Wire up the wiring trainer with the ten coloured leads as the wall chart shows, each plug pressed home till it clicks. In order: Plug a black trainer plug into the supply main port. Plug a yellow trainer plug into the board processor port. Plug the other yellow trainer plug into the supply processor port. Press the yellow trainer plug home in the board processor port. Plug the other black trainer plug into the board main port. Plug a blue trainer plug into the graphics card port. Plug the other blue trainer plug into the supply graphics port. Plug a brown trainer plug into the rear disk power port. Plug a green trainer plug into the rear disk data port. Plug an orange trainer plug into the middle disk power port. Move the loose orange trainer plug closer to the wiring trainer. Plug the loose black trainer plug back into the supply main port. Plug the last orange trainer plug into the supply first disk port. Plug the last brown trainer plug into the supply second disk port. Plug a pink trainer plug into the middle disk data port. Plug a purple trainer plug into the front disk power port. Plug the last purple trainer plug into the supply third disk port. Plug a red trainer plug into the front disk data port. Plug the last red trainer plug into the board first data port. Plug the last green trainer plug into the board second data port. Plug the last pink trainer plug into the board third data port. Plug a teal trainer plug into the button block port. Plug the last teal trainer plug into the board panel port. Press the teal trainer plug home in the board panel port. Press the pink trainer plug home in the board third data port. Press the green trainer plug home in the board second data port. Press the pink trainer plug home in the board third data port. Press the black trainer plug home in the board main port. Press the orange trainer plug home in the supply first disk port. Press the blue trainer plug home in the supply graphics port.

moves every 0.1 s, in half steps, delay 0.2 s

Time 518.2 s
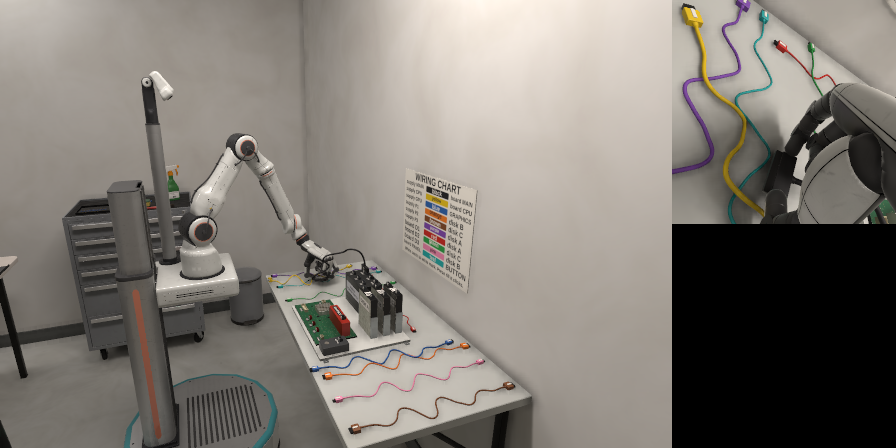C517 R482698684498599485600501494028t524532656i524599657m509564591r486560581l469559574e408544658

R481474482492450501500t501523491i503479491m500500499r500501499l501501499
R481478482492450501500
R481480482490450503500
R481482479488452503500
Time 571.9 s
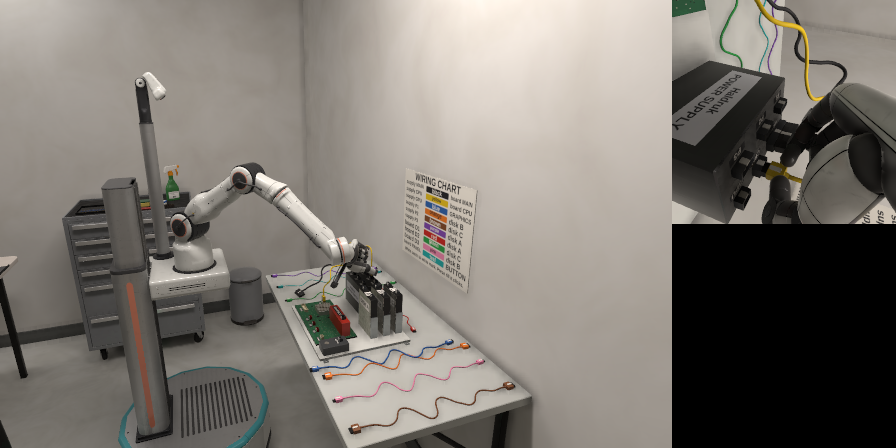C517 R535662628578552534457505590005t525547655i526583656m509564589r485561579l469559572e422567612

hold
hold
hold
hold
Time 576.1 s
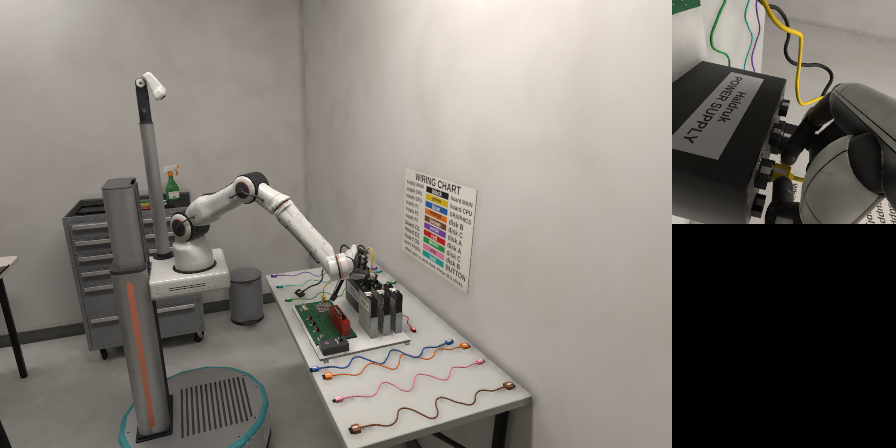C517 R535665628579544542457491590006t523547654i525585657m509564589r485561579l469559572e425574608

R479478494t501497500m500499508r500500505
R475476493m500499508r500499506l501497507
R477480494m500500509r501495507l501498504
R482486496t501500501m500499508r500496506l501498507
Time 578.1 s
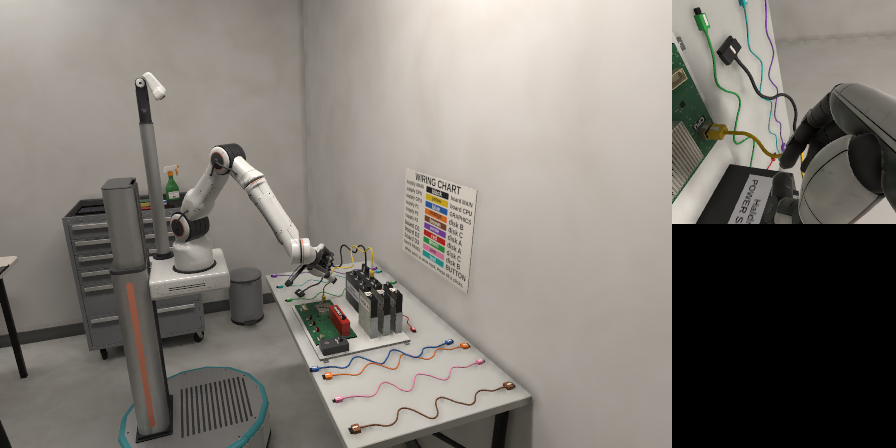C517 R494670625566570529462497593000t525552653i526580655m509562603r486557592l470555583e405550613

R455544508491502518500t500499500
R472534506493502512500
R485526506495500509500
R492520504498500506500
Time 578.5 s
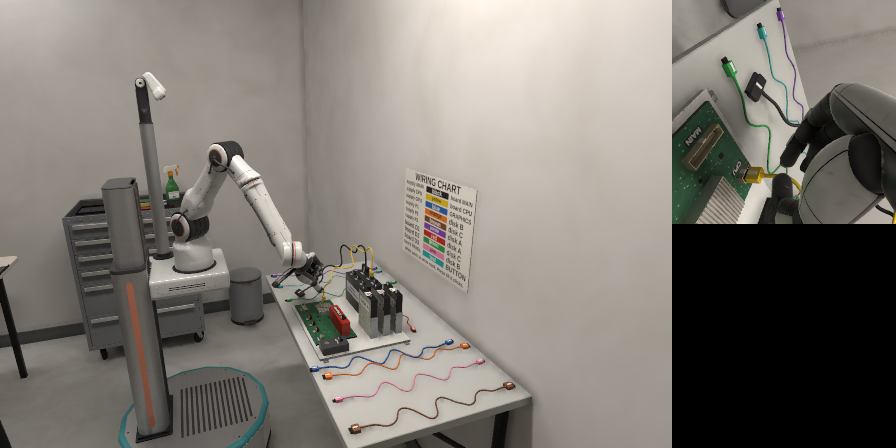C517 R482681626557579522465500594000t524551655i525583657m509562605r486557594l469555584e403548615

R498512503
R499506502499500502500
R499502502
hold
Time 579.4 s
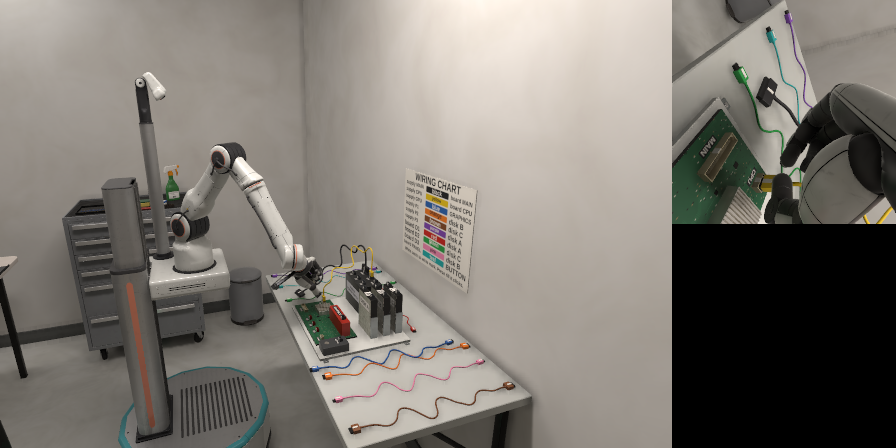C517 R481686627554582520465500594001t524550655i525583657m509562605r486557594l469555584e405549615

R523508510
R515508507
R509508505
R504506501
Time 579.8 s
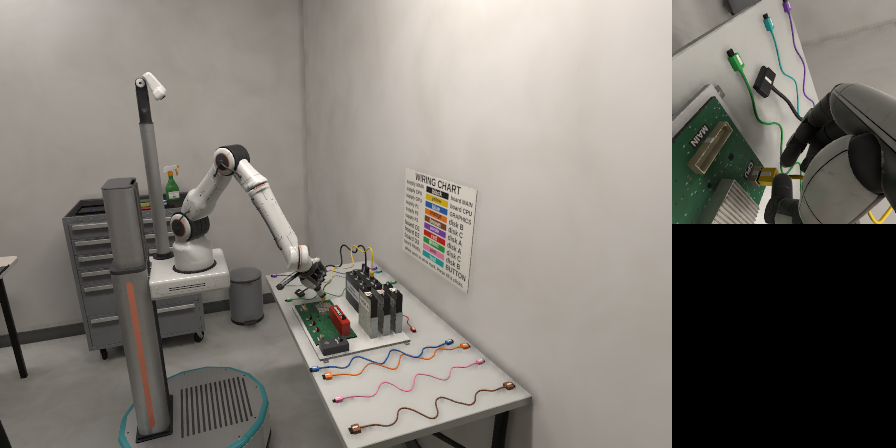C517 R485687629554582519466500594001t524550655i525583657m509562605r486557594l469555584e409552616

R500508500
R497510500
R497512500
R499510502
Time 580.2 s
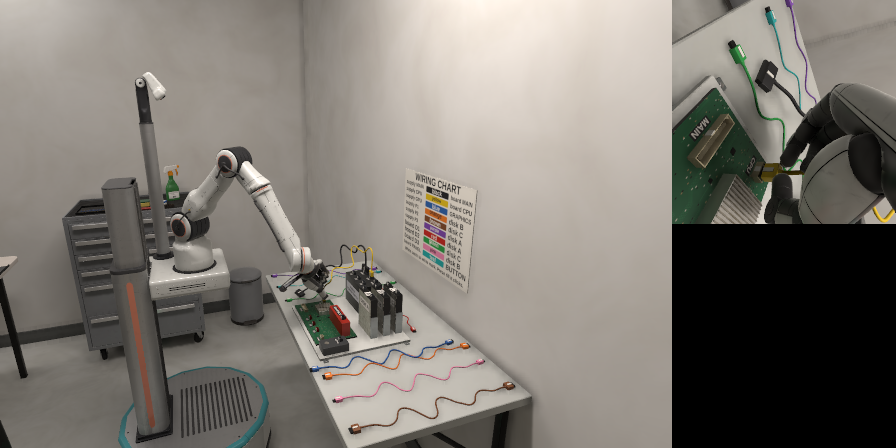C517 R487690630554582519466500594001t524550655i525583657m509562605r486557594l469555584e411553615

R500508500
R500506500i500501501
hold
Ri499502502
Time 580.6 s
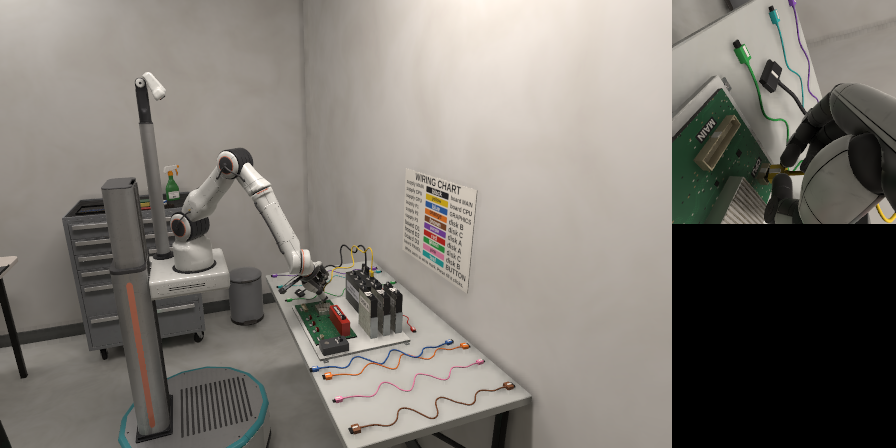C517 R487692630554582520466500594000t524550655i526582655m509562605r486557594l469555584e411554615

hold
Ri499503503
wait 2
R502498501i499503503
R502492501
R502486501i499503503
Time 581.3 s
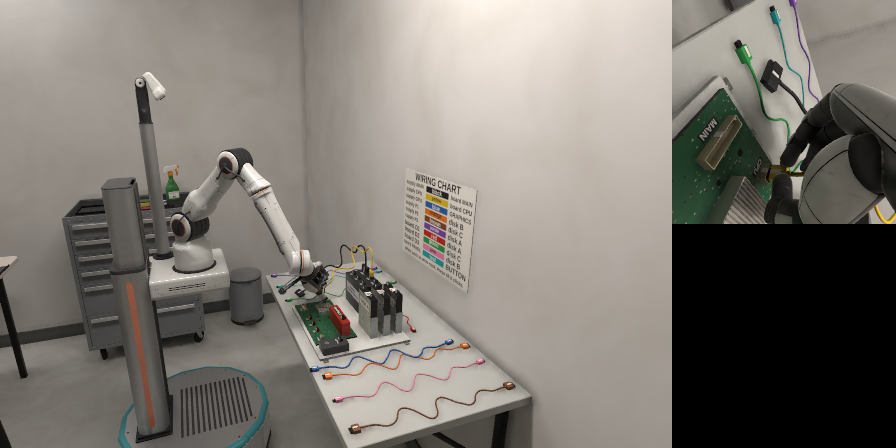C517 R487692630554582520466500594000t524550654i526582656m509562605r486557594l469555584e411554615

R499484502
R494486501i500500499
R491488498i500499498
R484488495i500498498
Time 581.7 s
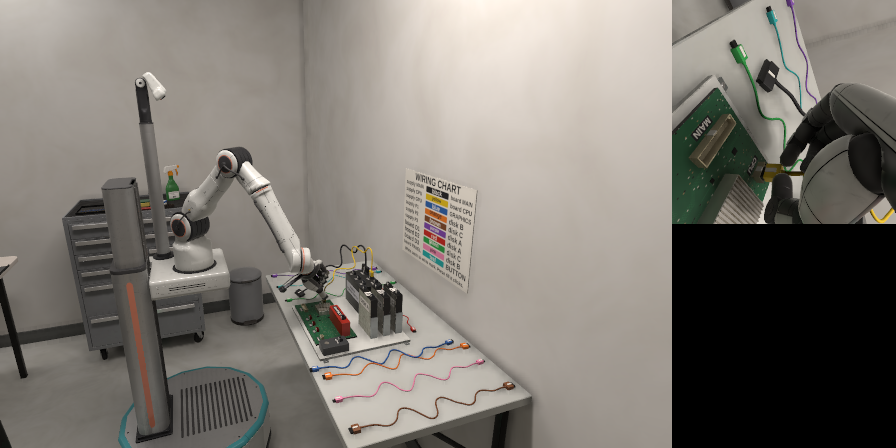C517 R487690630554582519466500594002t524550654i525585659m509562605r486557594l469555584e410553615

R478486493i500499499
R475484493
R475486493
hold
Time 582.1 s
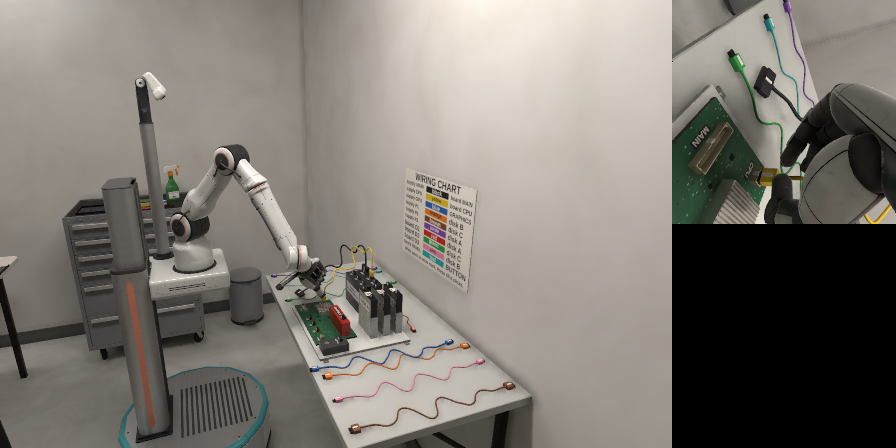C517 R484687629554582519466500594001t524550654i525583657m509562605r486557594l469555584e408551615

R494498498
hold
R499498502
Rt500497500i500503500
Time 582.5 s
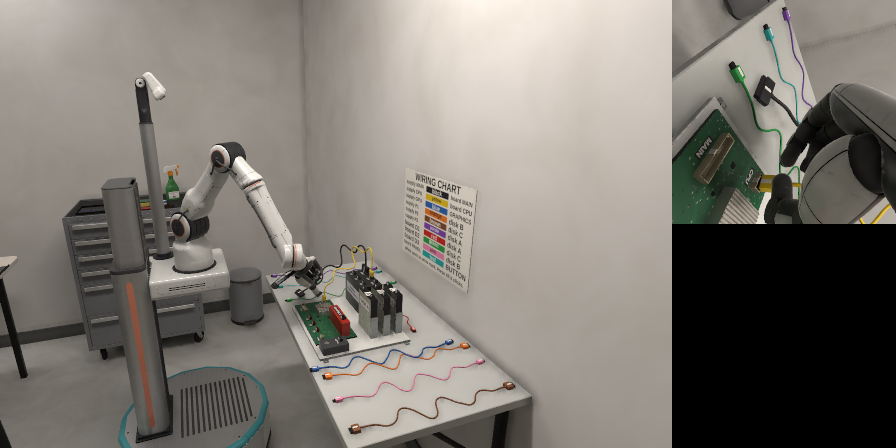C517 R481685628554582519466500594001t524550654i525583657m509562605r486557594l469555584e405549615

R499500502503500492500t500492500i499508500
R497504500507500485500t500490500i499510500
R496506499507500478500
R496506499508500473500
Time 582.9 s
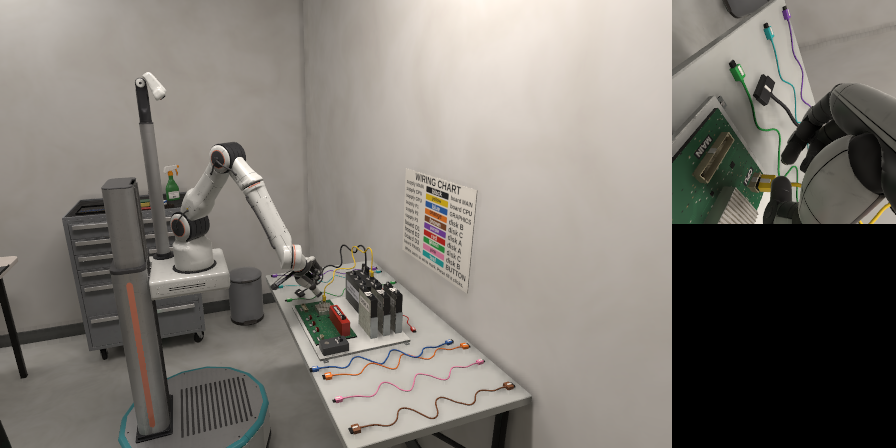C517 R481685628556581520466500594006t524547655i525587657m509562605r486557594l469555584e405549615

R496508499510500472500
R496510499511500470500
R497510500511500470500
R497508500510500472500
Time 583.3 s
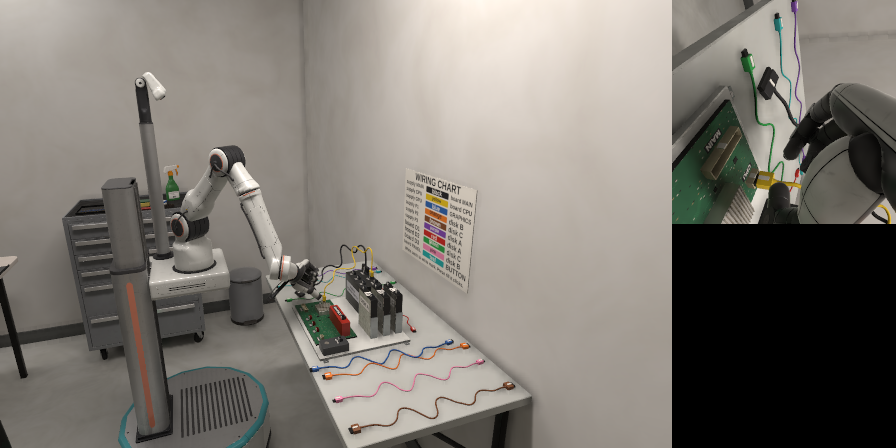C517 R481686628569568525466500594017t524539654i524594657m509562605r486557594l469555584e406552610

R497506500506500477500
R498504499504500482500
R498500499502500491500
hold
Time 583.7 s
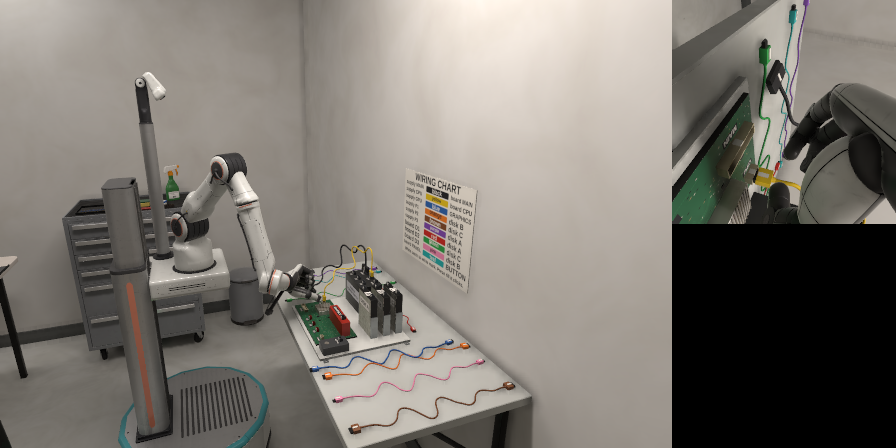C517 R482687628582549530466500594017t524539655i524594657m509562605r486557594l469555584e408557604

R499498502
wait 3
R499500502
hold
R499500502
hold
hold
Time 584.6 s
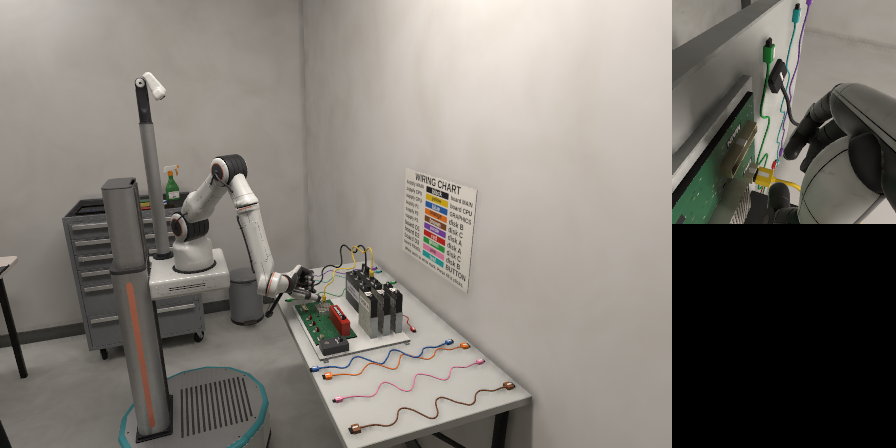C517 R482688628583547530466500594017t524539655i524594657m509562605r486557594l469555584e409558603

R508506506497500498500
R514514511495500496500
R518518512496500499500
R515516510
R515510507
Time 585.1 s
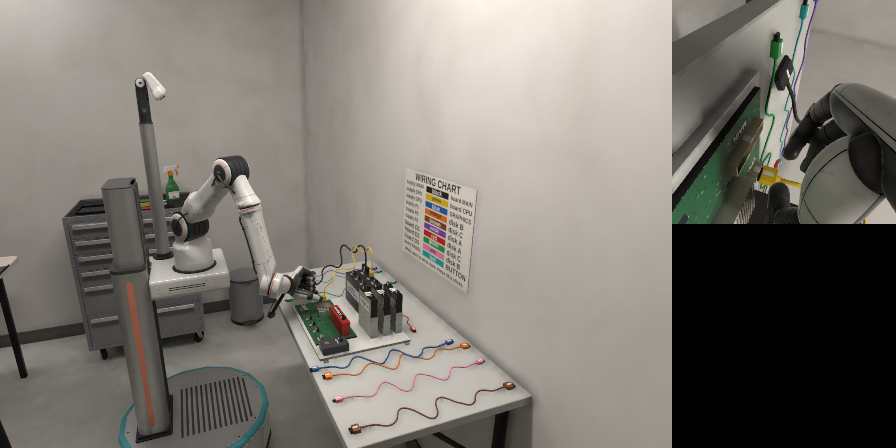C517 R484690630583547529466503594017t524539655i524594657m509562605r486557594l469555584e410559603

R511506506
R509502505
R506500502
hold
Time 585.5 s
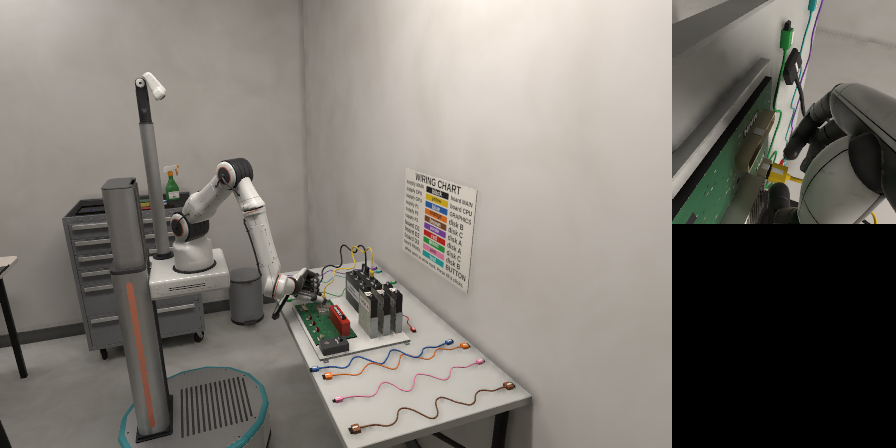C517 R487692631583547529466503594017t524539655i524594657m509562605r486557594l469555584e413562604

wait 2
Rt500507500i500495500
R499500502
Ri500495500
Ri501494500
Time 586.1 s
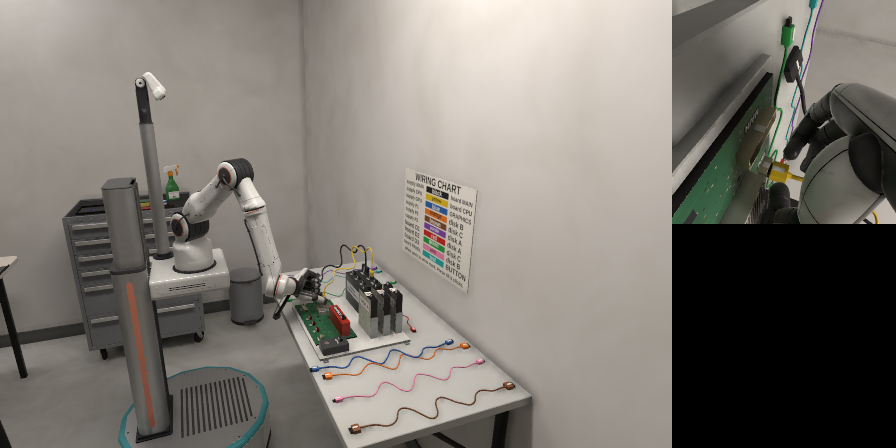C517 R488692631583547529466503594015t524541655i524593657m509562605r486557594l469555584e413562604

hold
Rt500501500i501494500
Rt500502500i500499499
Rt500503500
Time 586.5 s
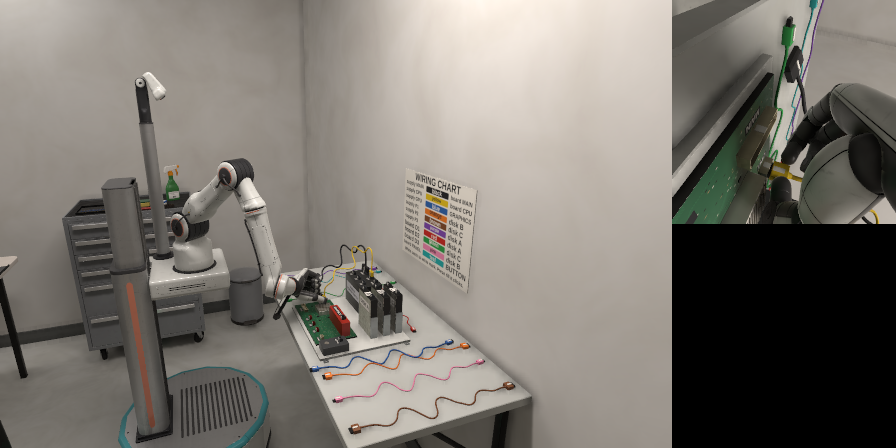C517 R488692631583547529466503594006t524547655i525586657m509562605r486557594l469555584e414562604

Rt500499500i500498499
Rt501502498i501494498m500500498r500500498l501500499
Rm500500497r500501496l501501497
Rt500503499m500500496r500500496
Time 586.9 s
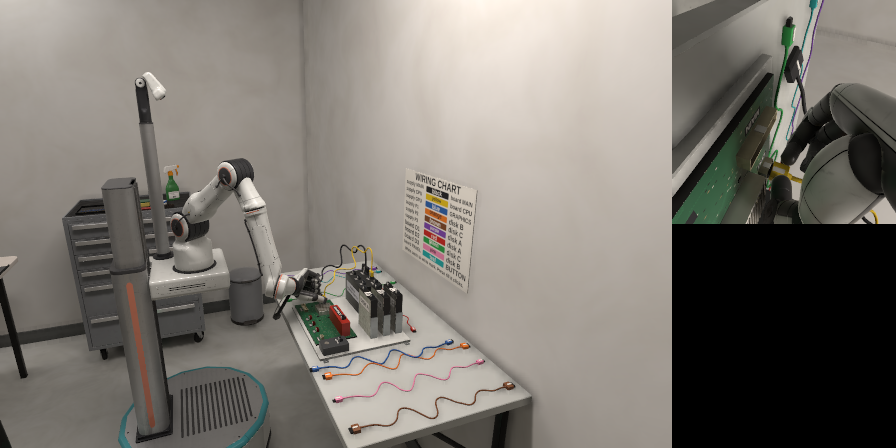C517 R488692631583547529466503594004t524548655i525585657m509562605r486557594l469555584e413562604

Rm500500496r500500496l500501497
Rt500504498i501495498m500500496r500501496l500501497
Rt500505498i501494498m500500496r500501496l500501497
Rt500506498m500500496r500501497l500501497
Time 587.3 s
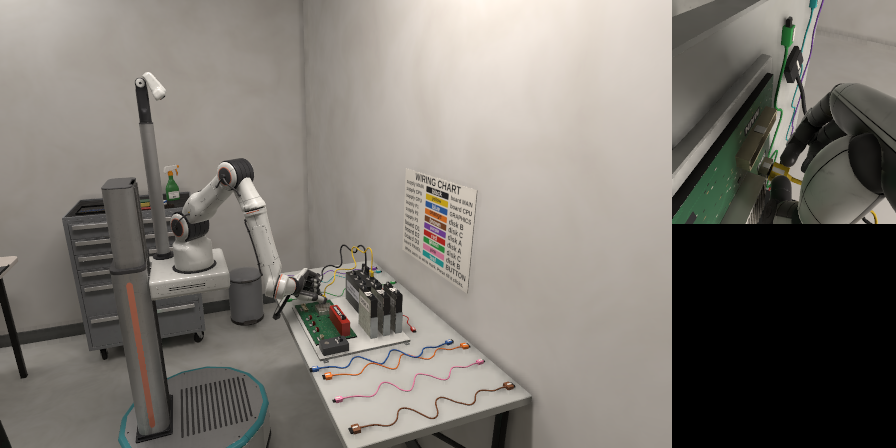C517 R488692631583547529466503594004t525547654i526583656m509562601r486557590l470556581e413562604

Ri501493498m500501497r499501497
R500498500t500507497i501492497m500501498l500500498
Ri501492496
Rt500508497i501491496
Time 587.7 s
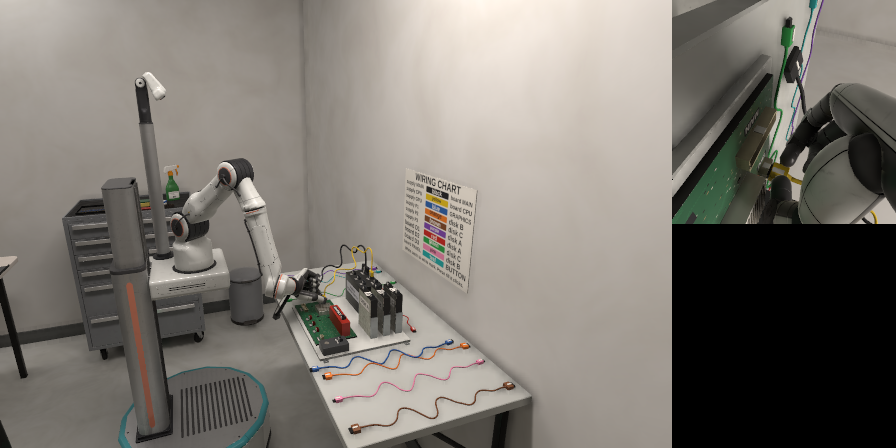C517 R488692631583547529466503594003t525548654i526583657m509562596r486558586l469558578e413562604

Rt501509496l501500500
R500500500504500495500t501510496i502490495
R498502499509498489500
R498506496510498490500t501511495i502489494
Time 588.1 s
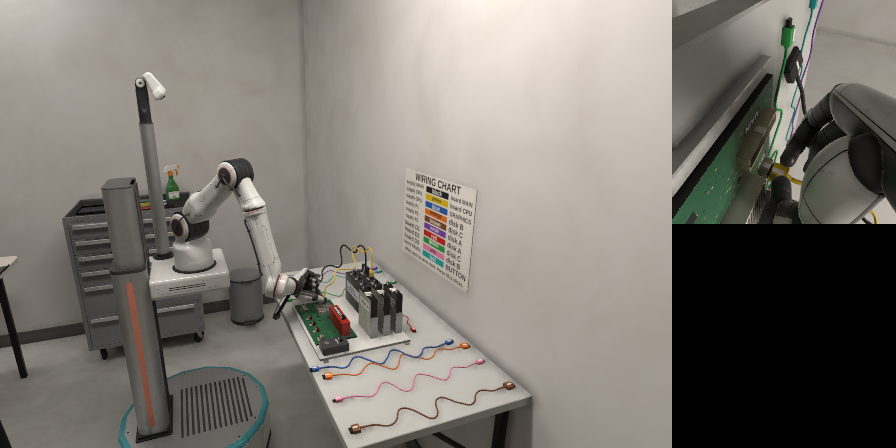C517 R488692631583547529466503594004t525547655i525583657m509563595r485559584l469558576e413562604

R500508497508500496500
R500510500504500501500
R500512500505500504500t501512495i502487494
R501510498
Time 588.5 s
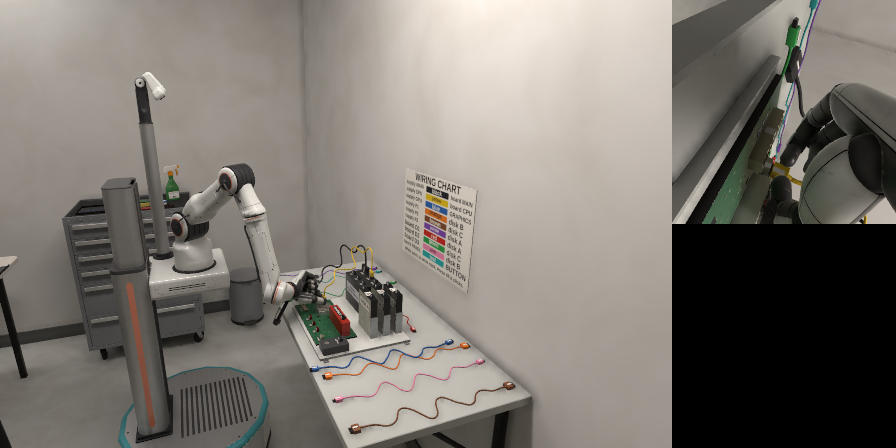C517 R488693631585541532465499594004t524548654i525583657m509563595r485559584l469558576e415566601

R501510498502500501500t504513495i503486493m500500499r500501499l501500499
R503510500t504513494i503485492m500500498
hold
R502506501498500499500t505514494i503483491r500501499
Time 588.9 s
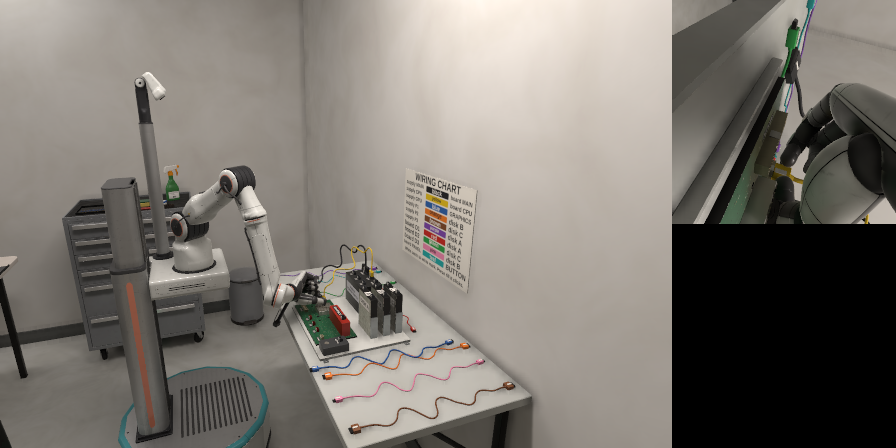C517 R487694631585541533465496594003t522548654i525584657m509563595r485559584l469558576e416568600

R502502501495500496500
R502498501494500495500t506515493m500500499r500501498l500501499
Rt506516493i504482490
hold
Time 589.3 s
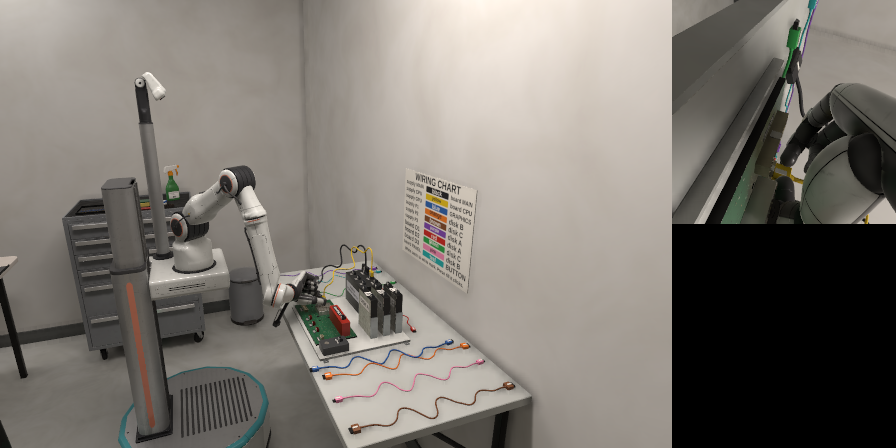C517 R487694631585541533465497594003t522548654i525584657m509563593r486560583l470558575e416567600

Rt504517492i503481490m500501498r500500499l500500499
hold
Rt504519491i503480489r500501498
hold
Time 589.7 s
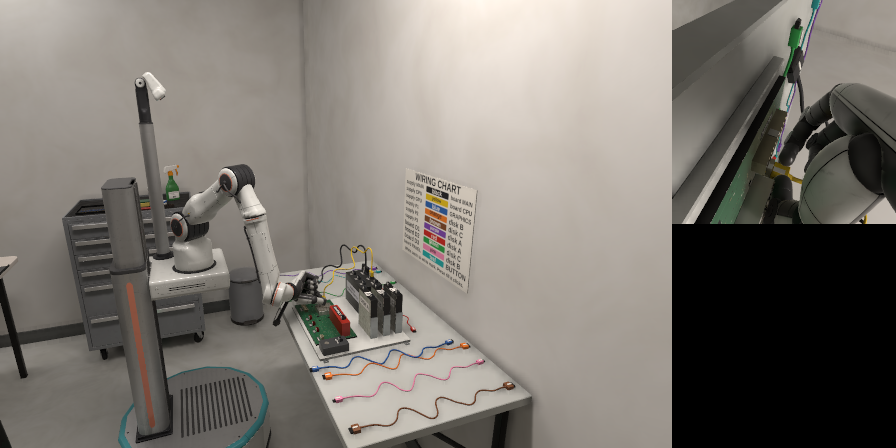C517 R488693631586540532465500594003t524548654i527583657m509563592r486560582l469559574e415567601

Rt503510496i502489495r500500499
R500502500t499499500i498499499r500499501
R501500498t499498500i497501500
Rt500498500i499502500
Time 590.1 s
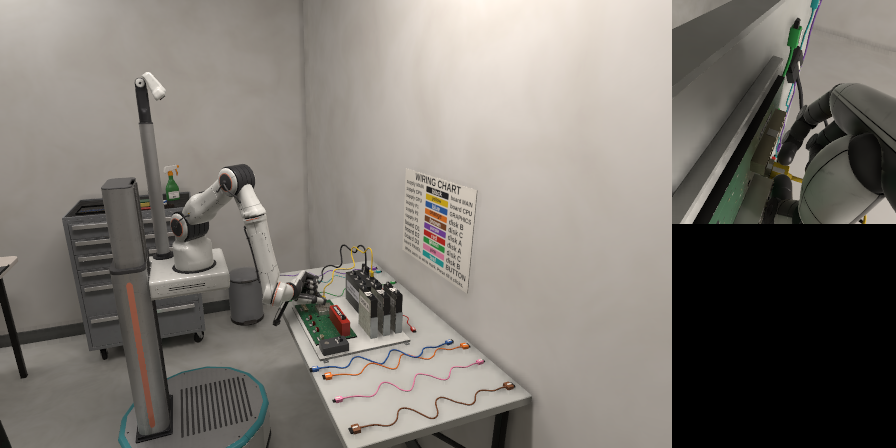C517 R488693631586540532465499594003t524549654i529583658m509564590r486561580l469559574e415567601

R500496500t500497500i499503500
R497494500t500496500i499503500
R490488497t500496500i498506499m500499506r500498503l500499502
R481484495t501498500m500499508r500498506l500500505
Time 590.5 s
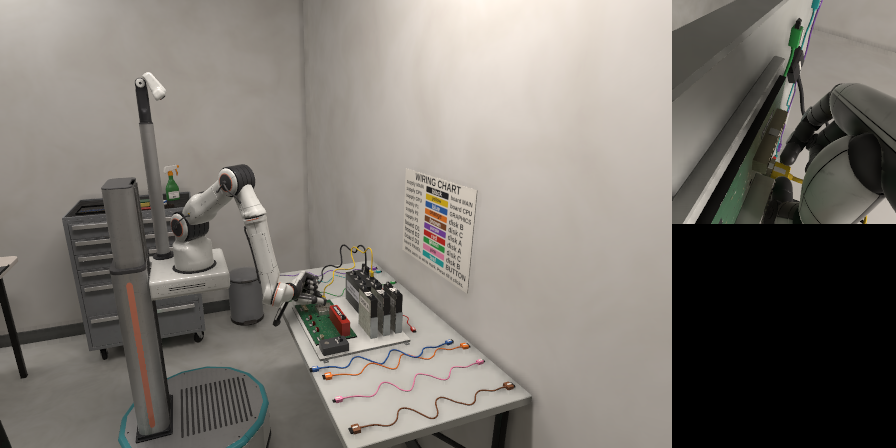C517 R488693630586540532465500594007t523547654i526586657m509564590r486560581l469559574e415567601

R477480494i500502499m499500509r500499505l500499505
R477478494m499500508r500499503l501500505
R481482495i500499500m500499506r500500503
R490492497m500499504l500500502
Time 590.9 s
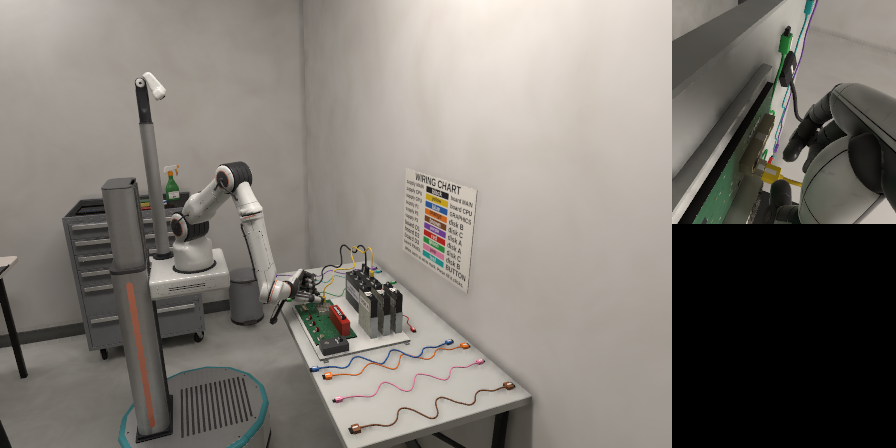C517 R484690629586540532465500594012t524543654i524591656m509563598r486558587l468558578e412564600

Rm500500502r500500503l500500502
Rr500500503l500499502
Rm500500501r500500503
R494492501t500494501i499505500r500500503l501499501
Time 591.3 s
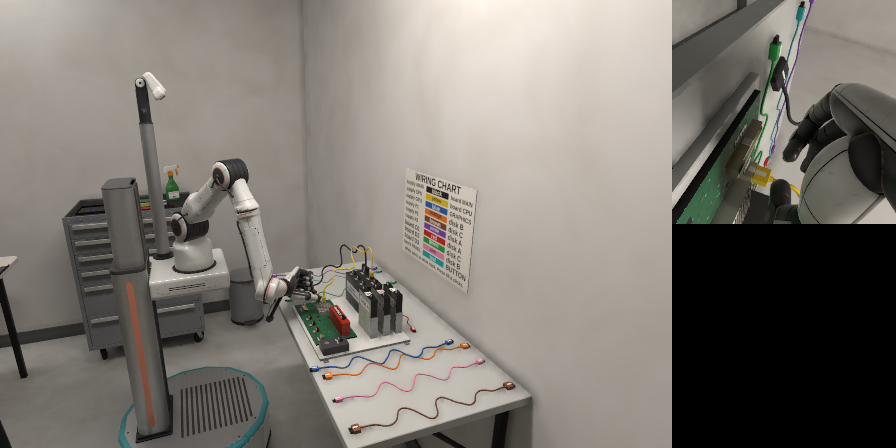C517 R482688628586540532465500594012t524543654i525591657m509562604r486558589l469558581e410562600

R488480498500502497500t499488501i499511500l501499501
R486460499497502495500t495485510i498512507l501499501
R483442502491498493500t496489510l501499501
R485436506482490491500i498506507
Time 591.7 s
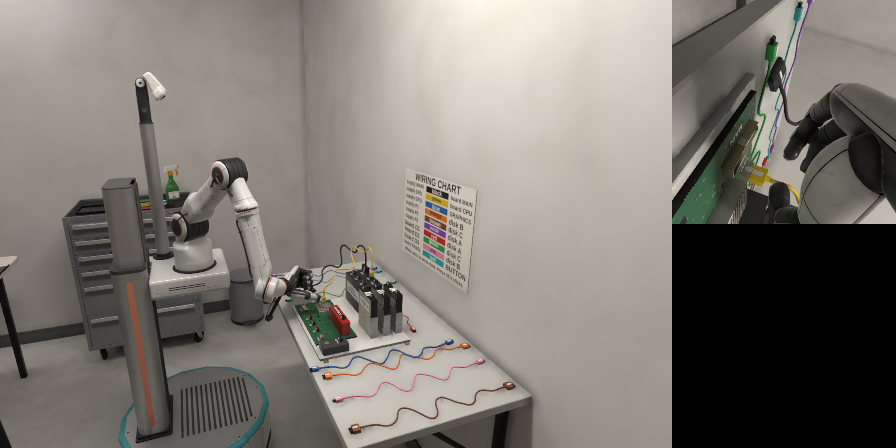C517 R482687628586540532465500594016t524540655i524593657m509562605r486558593l469557583e409560601

R493444509472480488500t500499501
R500454513466472485500t501500500
R503464512466470485500i500500501
R504470511466470485500
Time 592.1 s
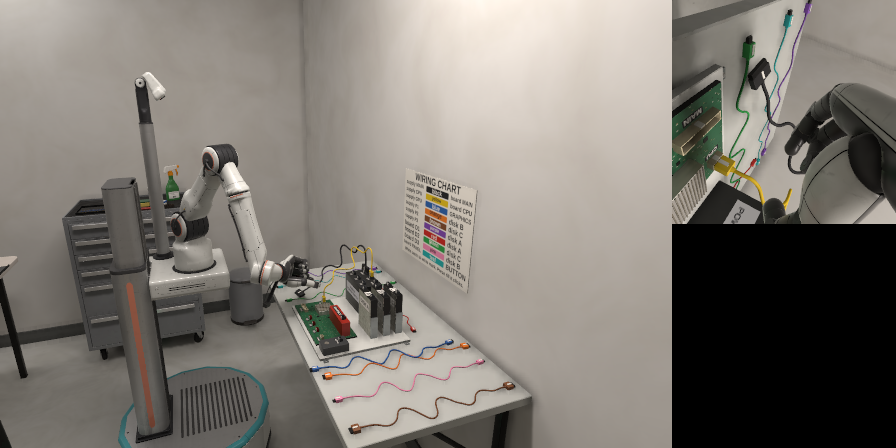C517 R478674629587538532460515590036t520527665i521606665m509562605r486557594l470556584e400548608

R504476508463470486500
R504478508463468486500
R504480511464468487500
R504482511464470487500
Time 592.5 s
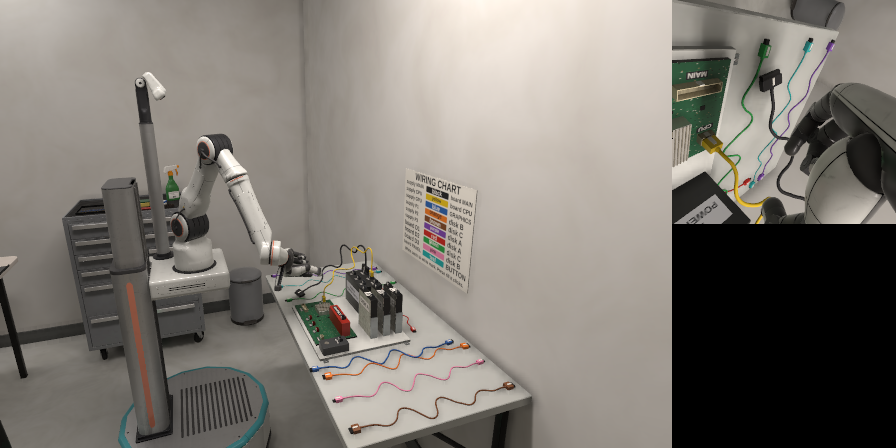C517 R479668632584537540446539575036t521527665i521606666m509562605r486557594l470556584e393541617

R504482511464470487500
R504484508464470487500
R504484508467470487500
R505484509466468485500
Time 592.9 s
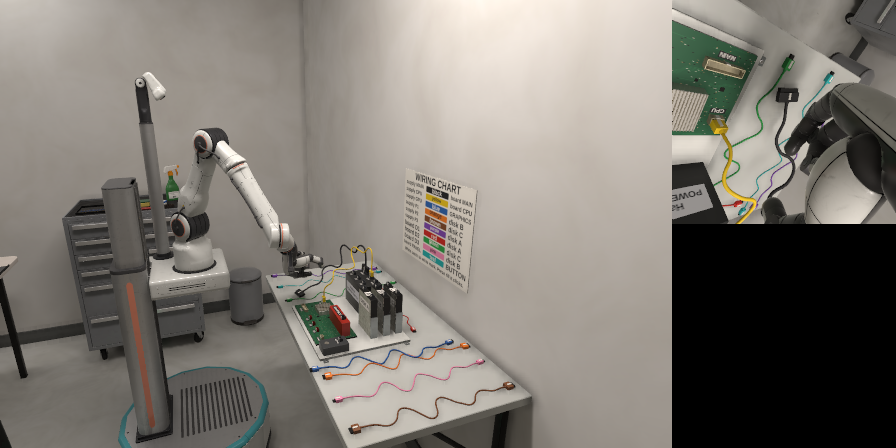C517 R480663634576541550437565542036t521527665i521606666m509562605r486557594l470556584e388537625

R504486508466470485500
R503488510467470487500
R503488510467468487500
R504488511466466485500
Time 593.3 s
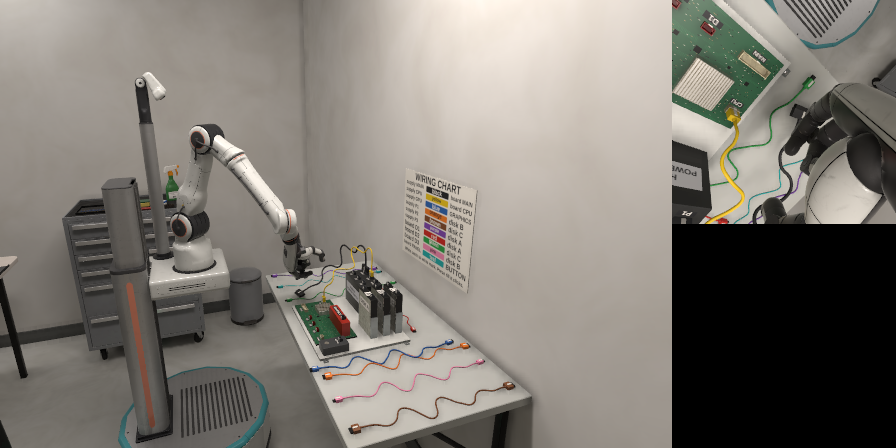C517 R480661636569547556439579509036t521527665i521606666m509562605r486557594l470556584e383534631

R503488510466468485500
R504488508468468485500
R504490508468466485500
R504492508468468485500
